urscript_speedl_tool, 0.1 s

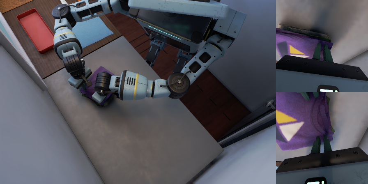R -252 986 495, 6 100 -4, -55 0 -83, 12. L -155 985 429, -14 99 9, -55 0 -84, 10. Base. Camera 1827, 2 90 43, 100 -2 0

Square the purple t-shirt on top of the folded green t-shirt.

speedl(in_tool([0.000, 0.000, 0.000, 0.00, 0.00, 0.00]), a=5) # right
rq_move(235) # right
speedl(in_tool([0.000, 0.000, 0.000, 0.00, 0.00, 0.00]), a=5) # left
rq_move(238) # left
set_base([0.000, 0.000, 0.00])
